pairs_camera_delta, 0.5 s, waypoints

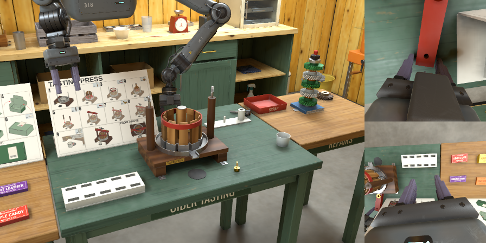R -352 -102 1138, 17 98 13, -85 21 -48, 47. L -55 -2 1693, 3 100 9, -99 4 -9, 58. Base. Camera 1518, 1 -91 -42

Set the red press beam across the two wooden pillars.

R: position x=+0 y=+0 z=+0 | L: position x=+0 y=+0 z=+0 grip=-37 | base forward=+0 left=+0 turn_left=+0.0
